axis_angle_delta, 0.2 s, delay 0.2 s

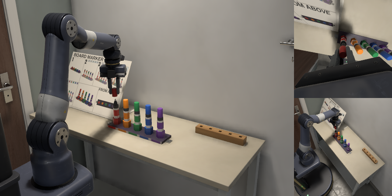R 500 81 172, -1 -1 -100, 50 -87 0, 22. Base. Camera -559 -887 693, 75 55 -37, 59 -81 -3

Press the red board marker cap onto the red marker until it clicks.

position: 0.0 -0.2 -0.3; rotation: 0.28 -0.92 0.27 0.1; gripper: 0.0
base: 0.0 0.0 0.0
